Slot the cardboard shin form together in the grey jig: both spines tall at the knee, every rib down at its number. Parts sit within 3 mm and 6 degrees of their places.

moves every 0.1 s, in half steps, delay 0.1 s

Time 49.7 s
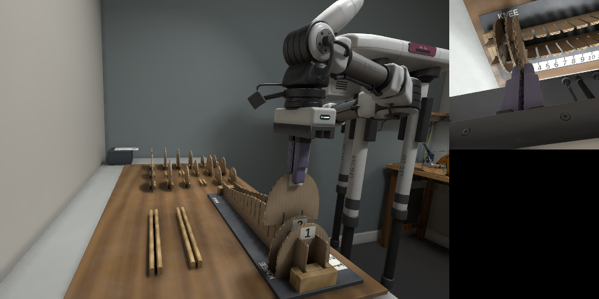C509 R534532349501600499468501595003e609488396

R500554500
R500560500
R498560500
R498556500
R500548500
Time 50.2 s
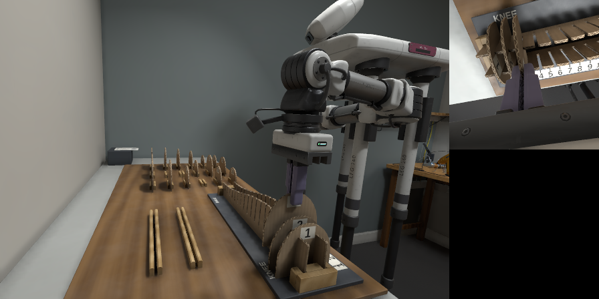C509 R534544349501600499468502595003e610494396

R500536500
R500528500
hold
hold
hold
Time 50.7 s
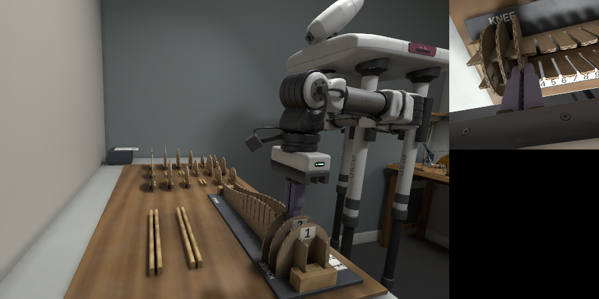C509 R534549349501600499468501595003e611496396

R498504500
R498502500502500500511
R498500500
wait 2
R500494500
R500472500
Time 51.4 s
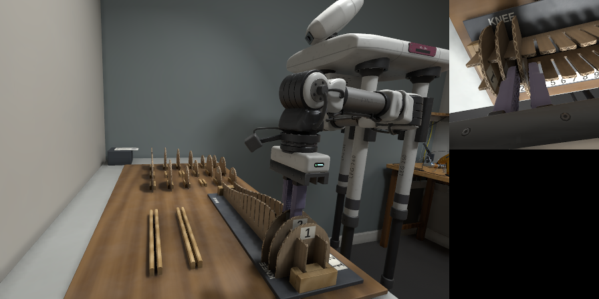C509 R534549349501600500468501595014e610496395

R500444500
R497410505500502500500
R488396514500504500500e486456504
R469416533500510500500
R447454553500516500500
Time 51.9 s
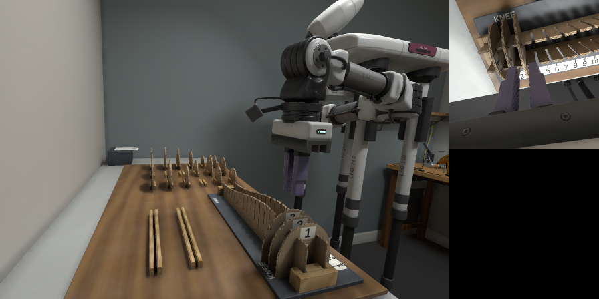C509 R533531350501600499470501595014e608487396

R423488577500528500500
R407504593500536500500
R396512603502546500500
R397514605502550500500
R397514605500554500500
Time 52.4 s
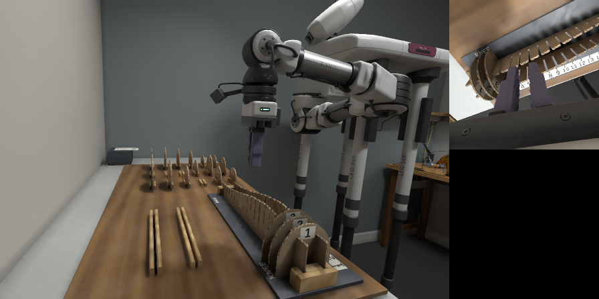C509 R511529371501600499499501600014e595486394

R397514605500556500500
R396512603502560500500
R396514603502560502500
R398514603502560502500
R399514605500560502500
